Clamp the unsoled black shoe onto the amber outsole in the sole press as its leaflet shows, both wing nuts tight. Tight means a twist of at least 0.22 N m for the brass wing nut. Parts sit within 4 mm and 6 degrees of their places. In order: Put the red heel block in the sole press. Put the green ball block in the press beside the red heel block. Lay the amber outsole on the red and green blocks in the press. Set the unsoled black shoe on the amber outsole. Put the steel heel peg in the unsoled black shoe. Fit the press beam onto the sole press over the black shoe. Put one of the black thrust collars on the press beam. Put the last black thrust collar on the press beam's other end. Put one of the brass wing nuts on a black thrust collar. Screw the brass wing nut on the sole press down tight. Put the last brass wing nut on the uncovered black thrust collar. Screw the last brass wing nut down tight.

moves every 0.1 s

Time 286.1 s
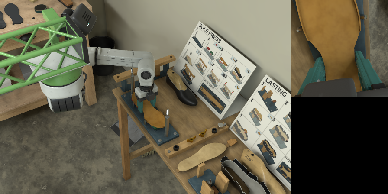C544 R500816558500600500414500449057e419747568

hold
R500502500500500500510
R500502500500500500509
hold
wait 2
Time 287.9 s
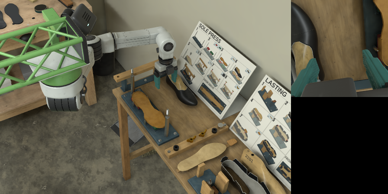C544 R525800585503600495414500449082e440737571

R537500541499500499500e547494492
R535499538499500499500e550490490
R527499529
R518500519500500499500
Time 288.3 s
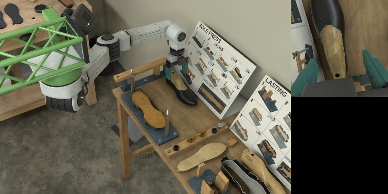C544 R538799599504600492414499449082e460734567

R509500510
hold
hold
hold
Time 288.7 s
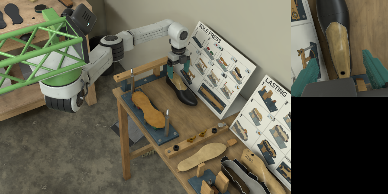C544 R539799601504600493414500449082e464734566

R499507500
R499515501
R500525501
R500532500
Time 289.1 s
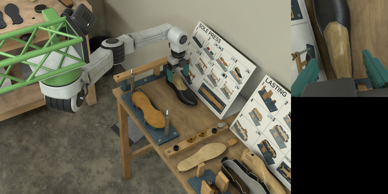C544 R539807601504600493414500449082e465737565

R500534500
R500531500500500499500
R500524500
R500517500
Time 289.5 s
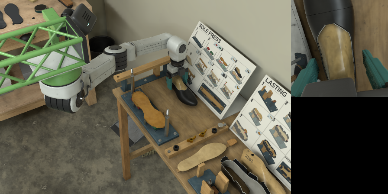C544 R539819601505600492414500449082e468744562

R500509500
hold
hold
R500499500500500500461
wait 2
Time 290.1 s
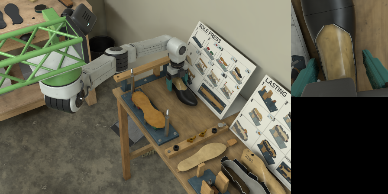C544 R539821602505600492414500449082e469745561

hold
hold
hold
hold
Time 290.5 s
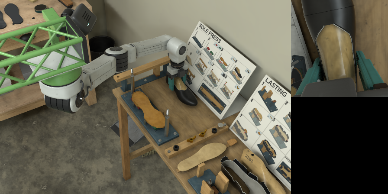C544 R539821602505600493414500449059e469745562

hold
R500498500
R500493500
R500486500
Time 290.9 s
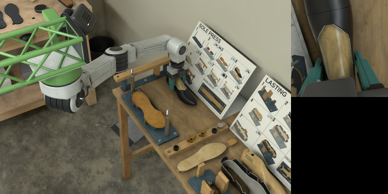C544 R539820601505600493414500449054e468745562

R500481500
R499481500
R500487499
hold
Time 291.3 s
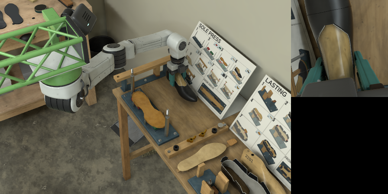C544 R539814602505600493414500449053e466742563

hold
hold
R494496495e489497506
R488494489500500500500e477497510
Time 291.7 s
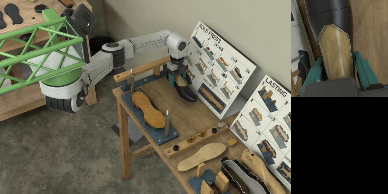C544 R537813600504600493414500449053e465742564

R478490480501500501500e462500513
R472487471501500501500e454499514
R466485466501500501500e451496513
R464484465501500501500
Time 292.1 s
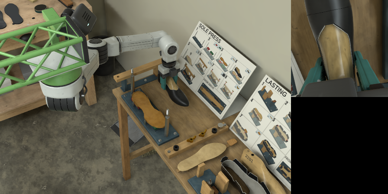C544 R525808588503600496414501449053e447741569

R463485464501500501500
R463484464501499501500
R464484464501499501500e463495502
R464485464501500502500e467492501
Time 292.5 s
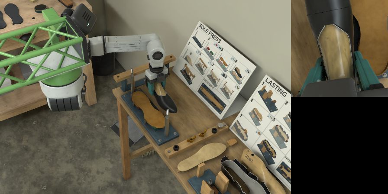C544 R512803575502600498415501448053e429740571

R465488465501500502500e469493500
R467493468
R477500477500500501500
R488506488
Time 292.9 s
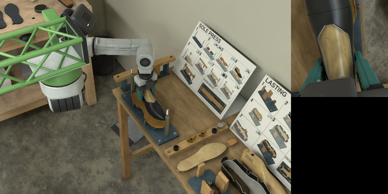C544 R499801561500600500415500448053e417739570

R496506495
hold
hold
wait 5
R500503499
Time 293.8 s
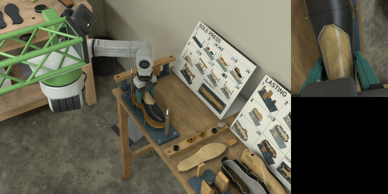C544 R499803560500600500415500448053e417740570

R500507500
R500511500
R500513501
R500513500
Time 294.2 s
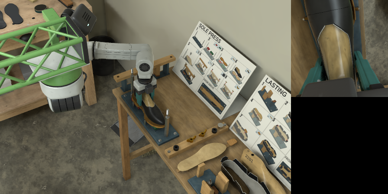C544 R499808561500600500414500448053e417743569

R499510500
hold
R500501500
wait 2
R499501501
R499500501
hold
R499500501
hold
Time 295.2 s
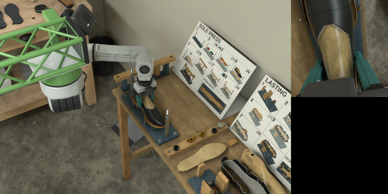C544 R498810561500600499415500448053e416744569

hold
R499501501501500500517
hold
hold
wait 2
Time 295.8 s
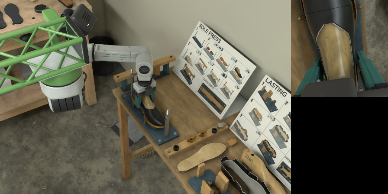C544 R498810561500600500415500448067e416744569

hold
hold
hold
R500496500
R500490500
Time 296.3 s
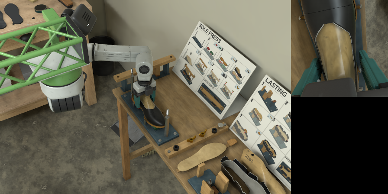C544 R498810561500600500415500448070e416744569

R500481500
R500473500e500483504
R500468499e500479505
R500467499
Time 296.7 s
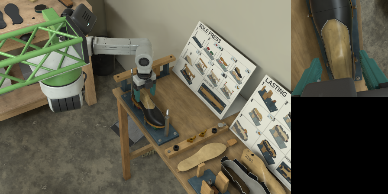C544 R498798561500600500415501448070e416738570

R509473496500496500474
R525483491499488500500
R539493486499483500500
R545499484500481500500
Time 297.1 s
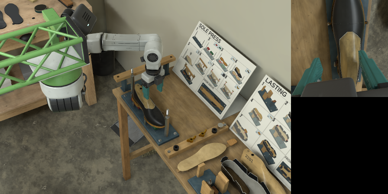C544 R510792557500600500425500434064e426735572

R548502483501480500500
R550504481500480500500e553502495
R551505481500481500500e552501492
R551506481500481499500e552503488
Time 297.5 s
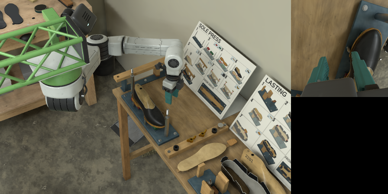C544 R531793550500600500447500415044e449736570

R552507481500481499500
R552506481500481499500
R552506481500480500500
R551507482501480500500
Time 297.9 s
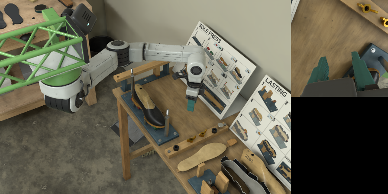C544 R554796542499600500474499403044e471738562

R550508482501481499500e547499473
R549509482500481499500e545498470
R548510483500481499500
R547511484500481499500
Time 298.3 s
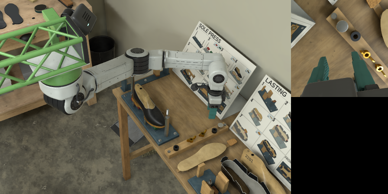C544 R574801535500600500502500400044e491738550

R538512487501483499500
R525513491501487499500
R513510496500492499500
hold
